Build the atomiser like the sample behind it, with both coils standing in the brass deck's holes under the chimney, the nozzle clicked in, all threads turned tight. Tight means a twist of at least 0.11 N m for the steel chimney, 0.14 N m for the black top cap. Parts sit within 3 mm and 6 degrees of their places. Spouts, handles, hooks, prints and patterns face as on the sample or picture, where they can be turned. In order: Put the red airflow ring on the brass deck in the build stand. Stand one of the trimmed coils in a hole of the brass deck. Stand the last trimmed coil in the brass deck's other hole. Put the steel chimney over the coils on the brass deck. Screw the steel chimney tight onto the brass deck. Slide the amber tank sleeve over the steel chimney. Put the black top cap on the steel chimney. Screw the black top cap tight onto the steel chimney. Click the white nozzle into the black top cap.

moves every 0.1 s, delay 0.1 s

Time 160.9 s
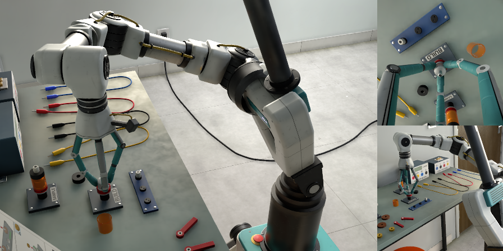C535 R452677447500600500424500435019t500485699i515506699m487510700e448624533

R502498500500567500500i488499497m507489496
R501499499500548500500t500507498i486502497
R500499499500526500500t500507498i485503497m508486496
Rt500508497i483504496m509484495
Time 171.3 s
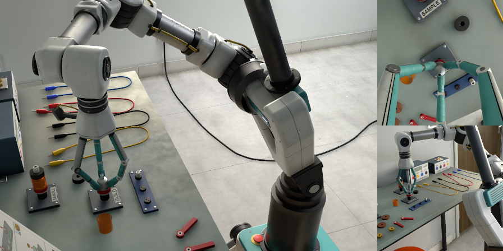C535 R452677447500600500570500571017t500484699i512507699m488509699e457605536

Ri463489484m525471484
Ri463490484m525469484
Rt500527489i464492484m525468483
hold
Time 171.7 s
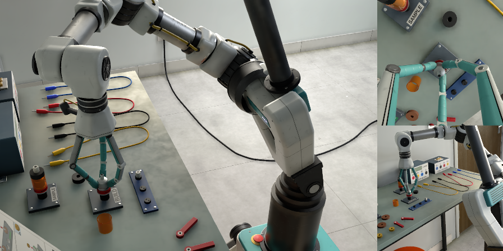C535 R452677447500600500588500548016t500485699i512504699m490512699e458604536

Rt500514495i482495493m515486493
Rt500501500i500499500m501500500
Rt500499500i501500500m499500500
Rt500499500i501501500m498500500
Rt500499500i500502500m498500500
Rt500498500i500502500m497501500
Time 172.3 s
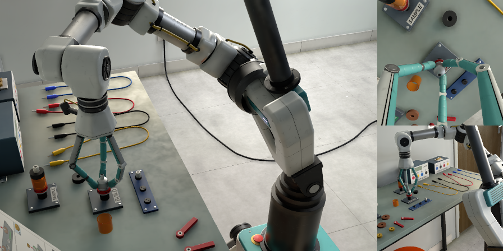C535 R452677447500600500588500548022t500482699i516504699m489513699e459604536

Rt500498499i500502499
hold
Rt500501500i500501499
hold
Ri500499500
Ri500499500
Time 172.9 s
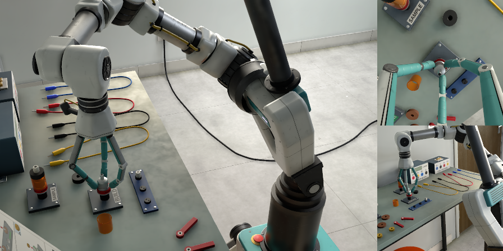C535 R452676446500600500588500548025t500481699i517507698m486514699e459604536

R501499500t500504500i497501501m501493500
Ri496501501
Rt500499501i496501501
Rt500501500i498500500m500499500
Rt500507498i493496497m507496498
Rt500513496i487492494m513493495
Rt500515495i484490493m517490493
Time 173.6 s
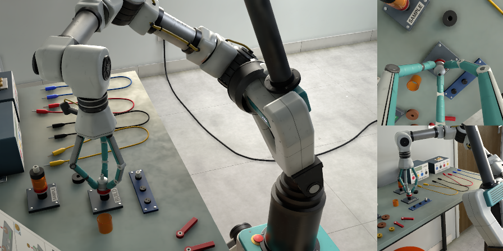C535 R452677447500600500588500548019t500483699i513507699m487509699e459604536

hold
R502499499500509500500
R502499499500524500500t500513496
R502499499500538500500e507491499
R501499500500546500500
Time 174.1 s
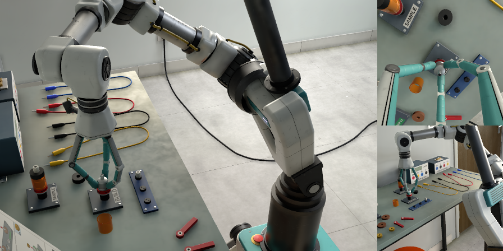C535 R452677447500600500592500539018t500484699i514506699m488509699e459603536

R501498500500541500500i483494494m512488495
R501499500500526500500i482496494m510486495
Rt500511497i485500496m507484496
Rt500512496i484501496m508481495
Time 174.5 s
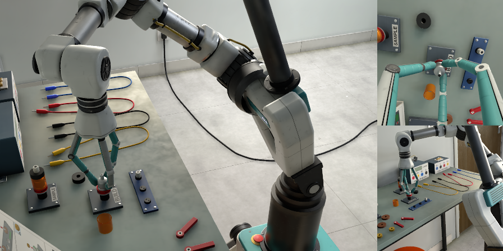C535 R452677447500600500600500493018t500484699i514502698m491513698e462600536

Rt500513496i482501495m508480494
Ri482501495m508479494
Rt500510497i488499497m506484496
Rt500503499i496500499m502495499
Rt500499500i501498500m500501500
Rt500499500i501499500m499501500
Rt500499500i501500500m498501500
Rt500498500i502501500m497500500
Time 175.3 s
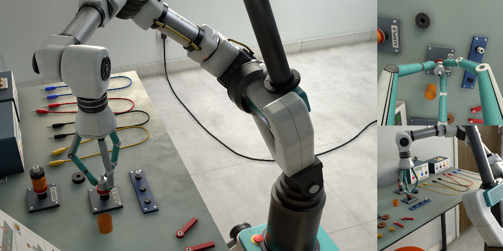C535 R452677447500600500600500492022t500482699i516503699m490514699e462599536

Rt500496500i503502499m496501500
Rt500497500
Ri503504500m496500500
Ri501505501m496498500
Rm496497500
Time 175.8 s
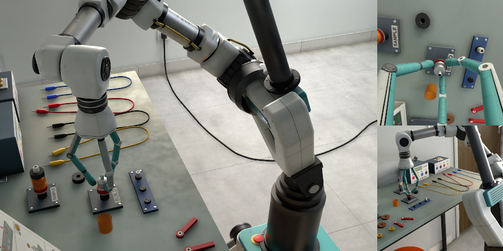C535 R452677447500600500600500492029t500478699i519506698m485515699e462599536

Ri500503500
Rt500499500i500502500
Rm499499500
hold
hold
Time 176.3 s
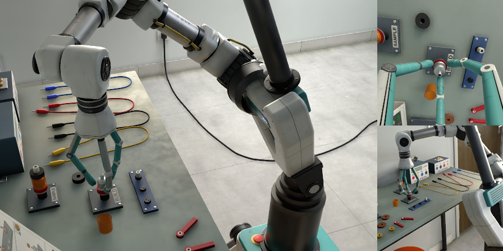C535 R452677447500600500600500492032t500477699i519511699m481511699e462599536

R501499500500492500500t500502500i498499500m501499500
R501499500500483500500t500506498i493496498m507496498
R501499499500469500500t500501500i499499500m501499500
R501499499500457500500t500504499i495497499m505497499
R501498499500449501500t500498501i503502501m497502501e489515500
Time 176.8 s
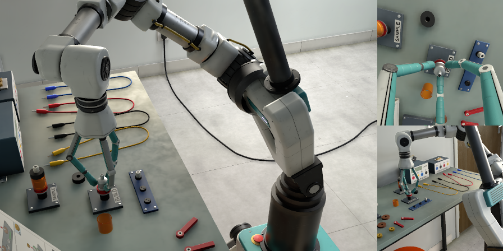C535 R452677447500600500600500509024t500481698i515509698m484509698e461601536

R501499500500446501500t500498501i503502501
R501499500500446501500e491513500
R502499500500446500500
R501499499500446500500
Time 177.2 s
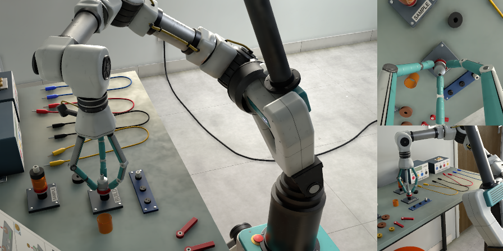C535 R452677447500600500577501564029t500479699i518510699m482511699e457605536

R501499499500449500500
R501499499501463500500
hold
hold
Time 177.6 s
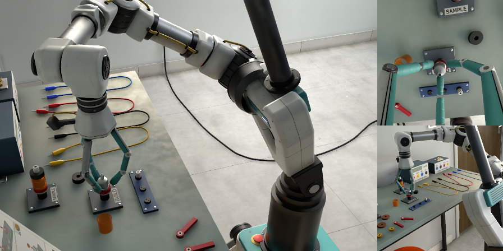C535 R452677447500600499529501596030t500479700i518511699m481511699e455610536

R502499500t500503500i498499500m501499500
Rt500505500i496498500m503498500
Rt500505500
Rt500501500i496498500m503498500
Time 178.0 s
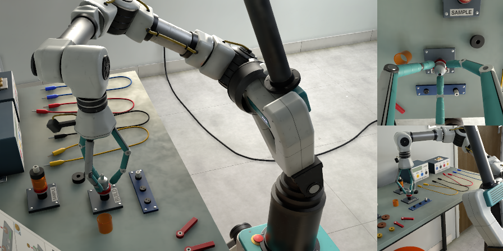C535 R452676447500600500523500597026t500482700i517510699m483510699e454610536

Ri496498500m503498500
Ri500499500m503498501
Rm504498501
Rt500505498i495497498m504498498
Rt500509497i488494496m508495496
Rm508495496
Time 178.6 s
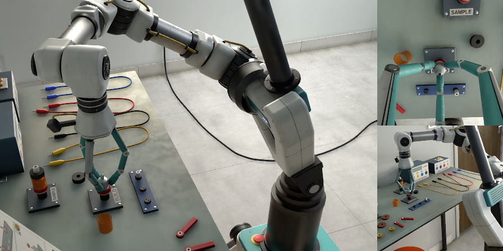C535 R452676447500600500523500597020t500482699i514508699m486508700e454610536

R501499499500504500500
R502499499500523500500e503495500
R502499499500541500500
R502498500500539501500
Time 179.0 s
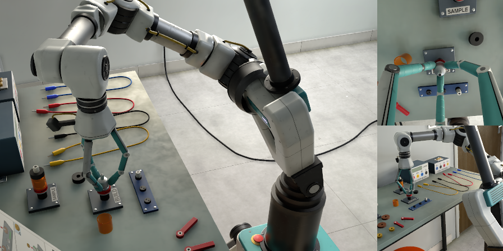C535 R452677447500600500536500593019t500483699i514507699m487509699e455610536

hold
Rt500508498i486498496m507490496
R501499500500502500500t500509498i484499496m507488496
Rt500511497i483499495m508487495
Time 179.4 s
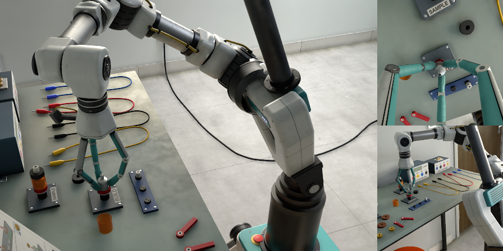C535 R452677447500600500560500580019t500483699i515505699m488510699e456607536

Ri483499495m509486495
R502499499500513500500t500518494i474495491m518481491
R502499499500535500500t500526490i464489484m528475484
R502499499500543500500t500527489i463488483m529475483e507490499
R502499499499531500500i465486483m528474483
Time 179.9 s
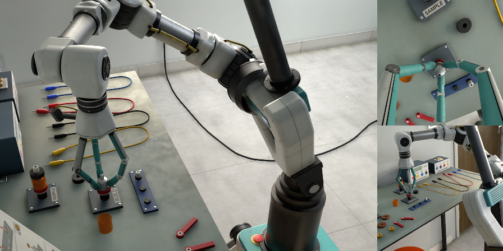C535 R452677447500600500571500571017t500484699i512507699m488510699e457606536

R502498499500515500500i464489483m526471483
Ri464491484m524468484
R502498497500501500500i465493485m524467483
hold
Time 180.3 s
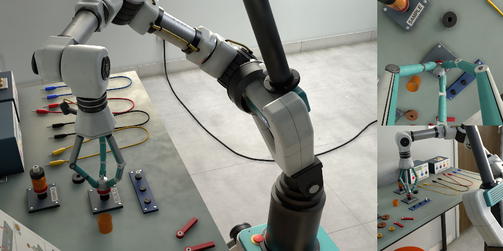C535 R452677447500600500587500548016t500485698i512503698m490512698e459604536

Rt500519493i473495489m522479488
Rt500507498i490498497m506491497
Rt500499500i501500500m499500500
Rt500499500
Rt500498500i500501500m498500500
R502499499t500498500i500502500m498500500
